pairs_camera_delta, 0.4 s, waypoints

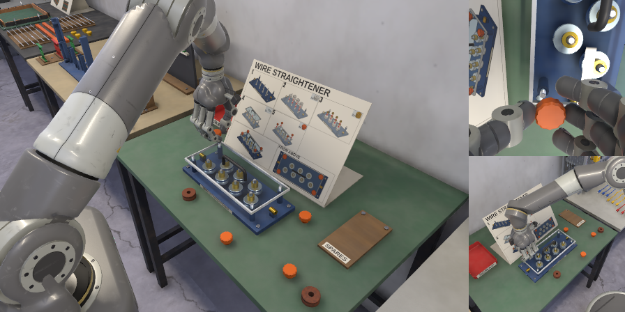R -53 -78 1116, 3 80 59, -77 40 -50, 26, tips 0 -23 175, 30 17 176, 0 27 179, -30 17 177. Base. Camera 725, -4 -80 -60

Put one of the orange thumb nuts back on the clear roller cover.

position x=+6 y=+13 z=+14 rotation rx=+0.1 ry=-8.8 rz=-6.6 grip=-15 thumb thumb_x=+0 thumb_y=+9 thumb_z=-2 index index_x=+0 index_y=+0 index_z=+0 middle middle_x=+0 middle_y=-15 middle_z=-4 ring ring_x=+0 ring_y=-1 ring_z=+0 | base forward=+0 left=+0 turn_left=+0.0
